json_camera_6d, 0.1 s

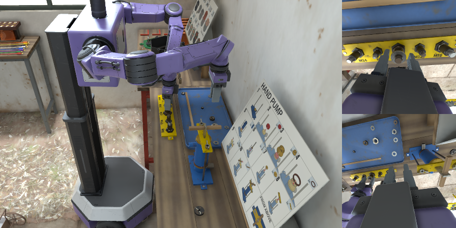R 174 -69 1160, -2 79 62, 9 62 -78, 24. L -12 -47 1461, -1 79 61, -18 60 -78, 48. Base. Camera 931, 2 -79 -62
{"right": {"position": [0.174, -0.069, 1.160], "rotation": [0.996, -0.041, 0.082, 0.090, 0.616, -0.783], "gripper": 0.024}, "left": {"position": [-0.012, -0.047, 1.461], "rotation": [0.984, 0.119, -0.133, -0.178, 0.600, -0.780], "gripper": 0.048}, "base": [0.000, 0.000, 0.000]}

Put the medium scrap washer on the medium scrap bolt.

{"right": {"position": [0.174, -0.069, 1.160], "rotation": [0.996, -0.041, 0.082, 0.090, 0.616, -0.783], "gripper": 0.024}, "left": {"position": [-0.009, -0.060, 1.454], "rotation": [0.984, 0.118, -0.132, -0.177, 0.599, -0.781], "gripper": 0.048}, "base": [0.000, 0.000, 0.000]}
